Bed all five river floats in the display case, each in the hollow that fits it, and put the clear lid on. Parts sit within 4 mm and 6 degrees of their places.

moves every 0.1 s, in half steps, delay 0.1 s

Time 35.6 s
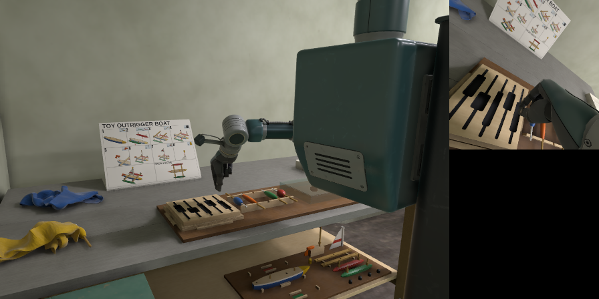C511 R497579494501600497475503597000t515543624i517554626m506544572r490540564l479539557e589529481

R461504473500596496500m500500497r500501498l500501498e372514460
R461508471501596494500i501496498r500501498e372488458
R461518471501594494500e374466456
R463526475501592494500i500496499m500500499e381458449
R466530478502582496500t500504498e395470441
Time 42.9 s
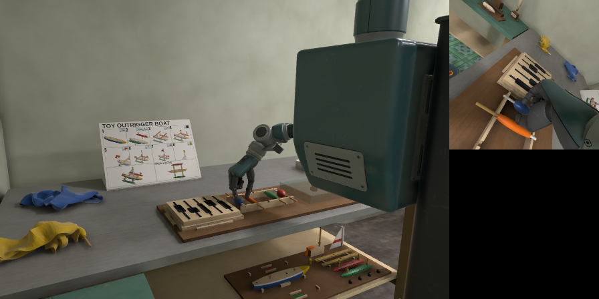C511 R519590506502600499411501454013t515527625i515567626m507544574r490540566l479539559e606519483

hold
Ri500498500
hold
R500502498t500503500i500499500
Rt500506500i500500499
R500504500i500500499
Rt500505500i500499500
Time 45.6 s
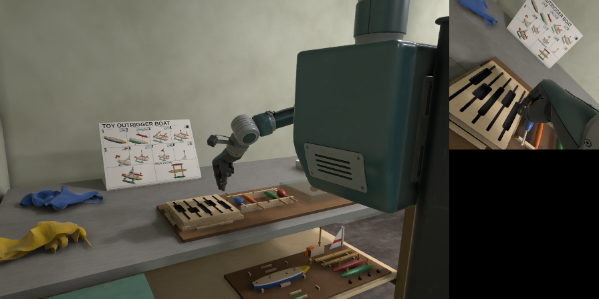C511 R501579495501600497454503589000t515542625i516555626m506544574r490540566l479539560e594507486

R463502471502594498500t500505498i500496498
R463500473500596498500t500504499i500499500e377526465
R463500473500596498500t500502499i500502500m500500501l500501500e380522457
R463504471500594496500t500505499i500499500r500500501l500500501e388526448
R463508471500592496500t501506498i501497499m500500501r500501500e391528438
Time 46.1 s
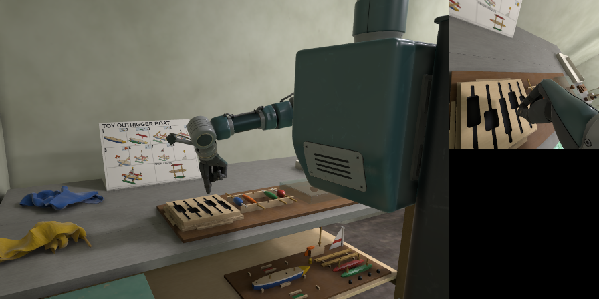C511 R490579489500600498538501592000t515540625i517552626m506544572r490540564l479540557e563514479

R467512476502584496500i501497499m500500499r500501499l500500499e403524434
R472518478502572498500m500500498e417520437
R480520483502554498500i500495498m500500497r500500498
R487514488502534500500i500495498l500500499
R495510493502516500500m500500498r500500498l500500498
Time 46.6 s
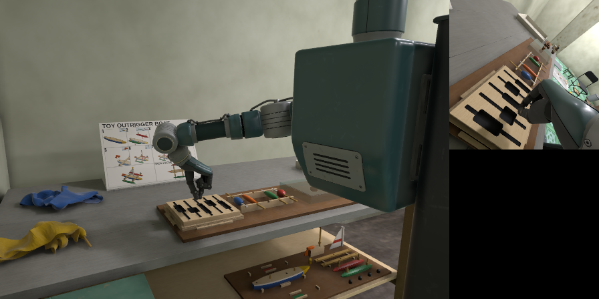C511 R482583484502600500586498550000t515542625i517553626m506544570r490541562l479540557e540520463

R500504498500506500500
Ri501496499m500500499
Rm500500499
R500500498
Rt500504498
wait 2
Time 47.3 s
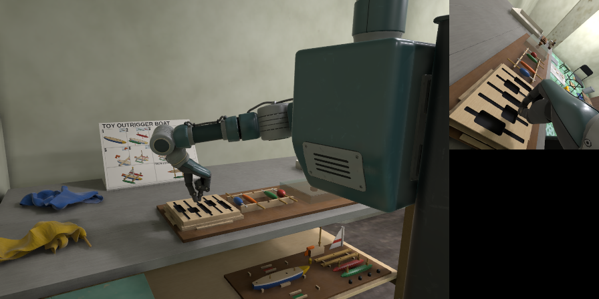C511 R482584484502600499589499546000t515542624i517553626m506544568r490541561l478540555e538521460

R502496498t501503499i501497499
R502494498t500497500i500502500m500500502r500500501l501500501
R502492498502498500500t500489500i499510500m500500505r500500502l500500502
R504490500502494500500t500485500i498514500m500500506
R508492503500480500500r500500502l500500502
R513496506500464500500r500500502l500500502
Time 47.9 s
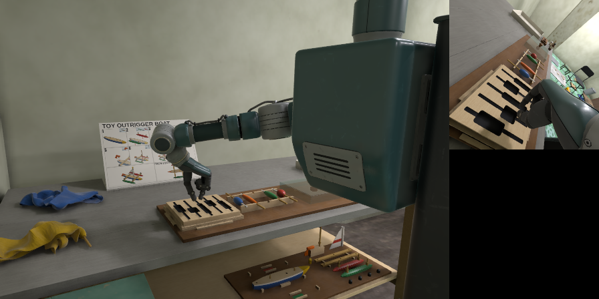C511 R482583484502600500588498548004t515533624i516561626m506544573r490541562l478540557e539521462

R523498513500444500500t500498500
R532498518500428500500r500500502l500500502e571478557
R536498521500418500500e587468561
R538498519500412500500t500501500e592470556
R536498519500410500500e599470549
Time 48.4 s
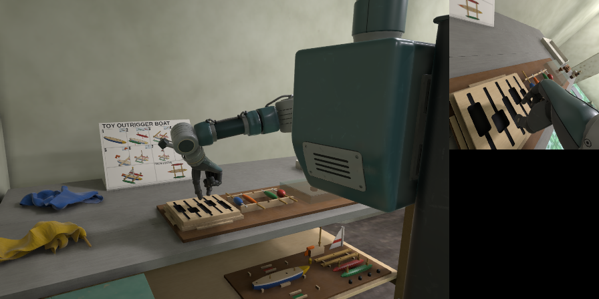C511 R489582489502600501550498587014t515527624i515567626m506544574r490541565l478539559e555516474

R536498519500408500500e607466544
R536498521500408500500
R538498521500410500500
R536496521498410500500e611476516
R536500521498408498500e606476507
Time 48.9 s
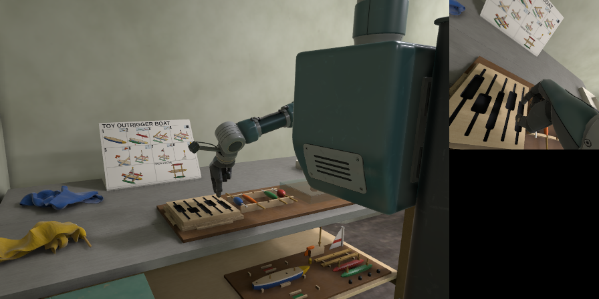C511 R499582494501600502468499595013t515528624i515567626m506544574r490541565l478539560e584508485

R536500521498408498500e593474501
R536502519498412500500
R528498518498428502500
R520496515500444502500
R517498512500452500500
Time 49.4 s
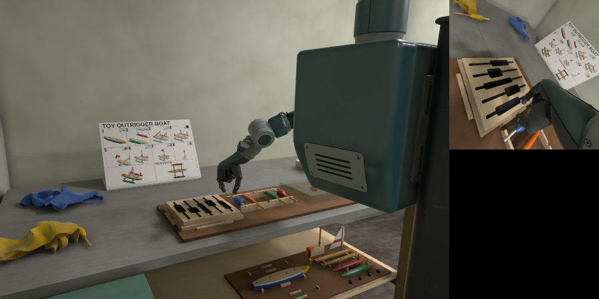C511 R509582499502600501410501544013t515528624i515567626m506544574r490541565l478539560e605501485

R517500512500456498500
R519500510500454500500
R519500508498450500500
R521498509498450500500e517558496
R521498509498446500500e509562495
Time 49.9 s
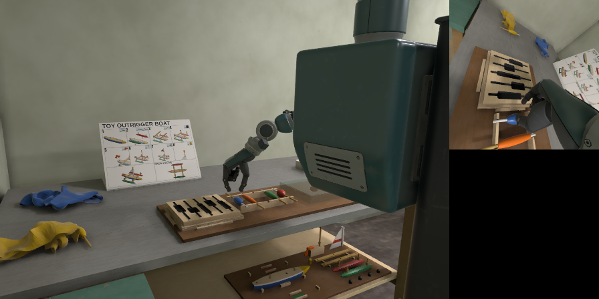C511 R513582503501600500400501502013t515528624i515567626m506544574r490541565l478539560e609503485

R525500511498442500500
R521500511498446500500
R513500506500460500500
R506500501500476500500
R502498498
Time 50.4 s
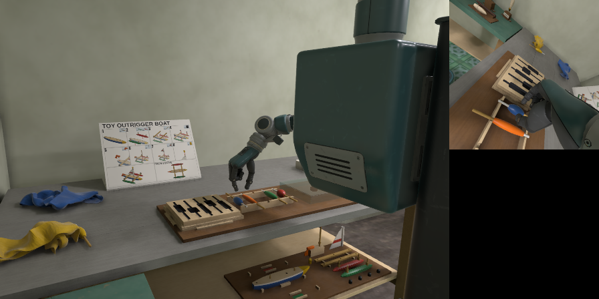C511 R519582506501600499409501458013t515528624i515567626m506544574r490541565l478539560e608514484

hold
R500498498
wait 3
R502498498
R504498500
R511500505502502500500
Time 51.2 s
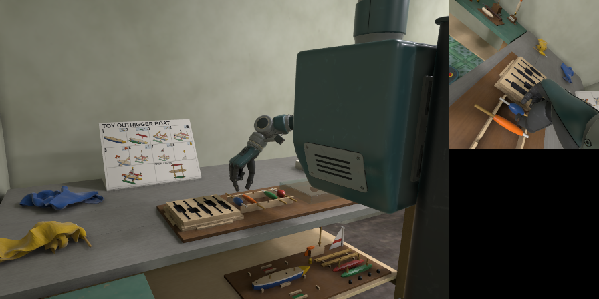C511 R519582507501600499411501454013t515528624i515567626m506544574r490541565l478539560e608514484

R521504509
R527508513502502500500
R529512514502504500500
R521512511
R513510506
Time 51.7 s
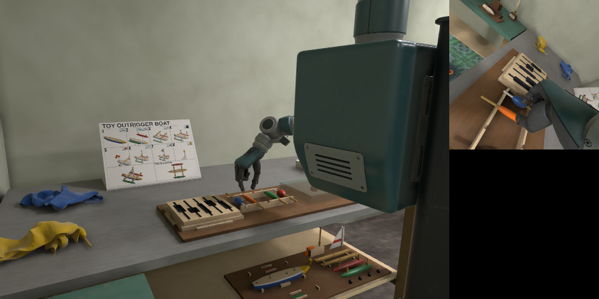C511 R525584510501600500410501456013t515528624i515567626m506544574r490541565l478539560e612515483

R506506503
hold
hold
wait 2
R500506496
R498512498
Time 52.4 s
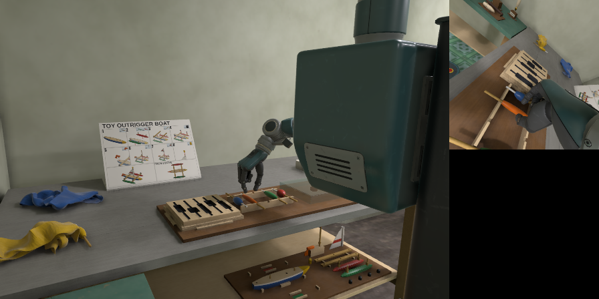C511 R527586511501600501410501456013t515528624i515567626m506544574r490541565l478539560e612516483

R496520498
R496522498e488508501
R498524498e488508501
R499522496
R499518496
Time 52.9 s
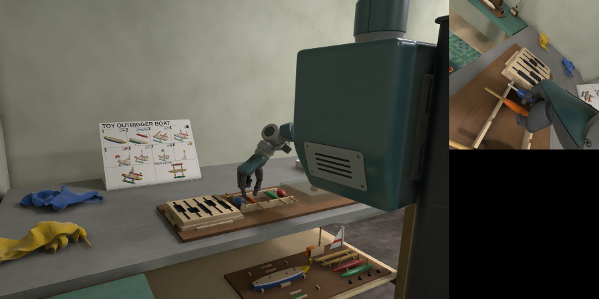C511 R526591511501600501410501456013t515528624i515567626m506544574r490541565l478539560e611517483

R498512498
R500506498500500500500
hold
hold
hold
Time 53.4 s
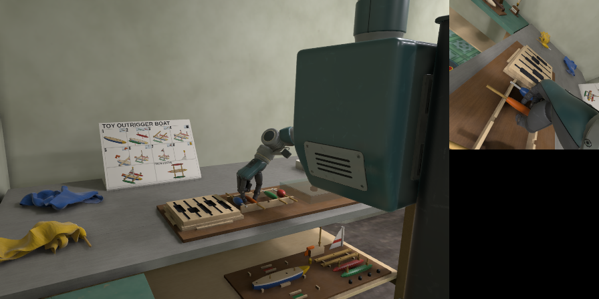C511 R526594511501600500410501456013t515528624i515567626m506544574r490541565l478539560e610519483

hold
Rt500504500i500495500
hold
Ri500494500
Rt500503500i501494500
Rt500503500i501494500
Rt500503500i500500499
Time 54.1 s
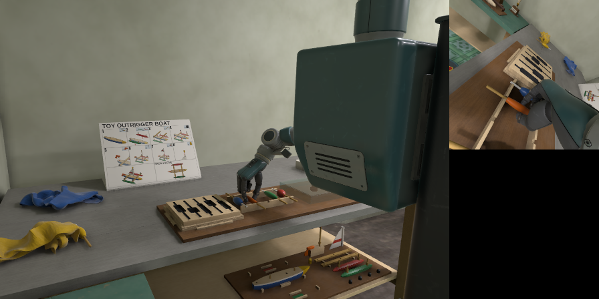C511 R526594511501600500410501456006t515532624i515562626m506544574r490541565l478539560e610519483

Rt500499500i500496499
Rt500504499i501491498m500500498r500500499l501500499
R498496498i501490498m500500497r500500497l501500497
R500492498m500500497
R500478498t500505498m500500497r500500497
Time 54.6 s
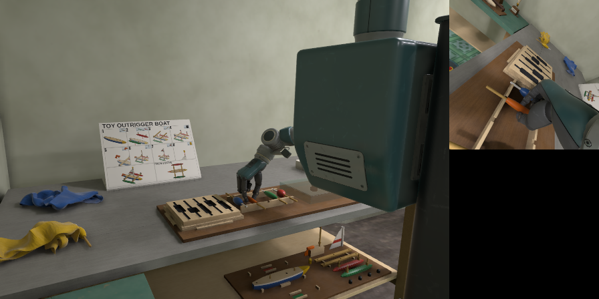C511 R526594511501600500410501456004t515532624i516560627m507544573r490541564l479539558e610519483

R500460498m500500497r499500497l500500498
R497450496500508500500t500505499m500500497l500500498
R489454491500520500500m500500497r500501498l500501498
R481466488500538498500e522468499
R474482483500558498500e518466500
